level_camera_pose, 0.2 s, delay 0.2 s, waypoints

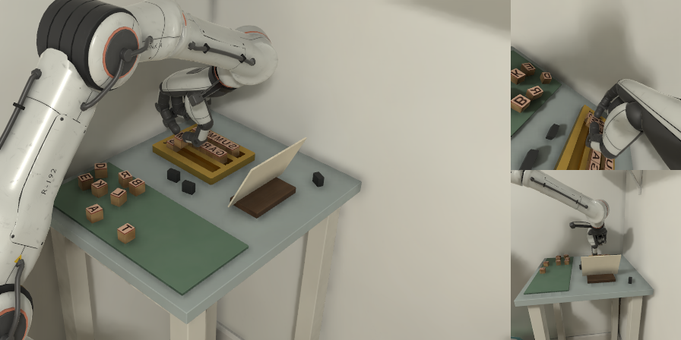R -110 720 1190, -6 99 13, -74 -13 66, 4, tips 25 48 155, 26 83 157, 9 64 89, -14 60 80, -31 60 72. Camera 769, 3 55 83, 100 -6 0
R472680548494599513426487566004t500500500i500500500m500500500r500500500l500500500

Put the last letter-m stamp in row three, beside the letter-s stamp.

R472682547497599516426487566000t501505498i501495498l501500500
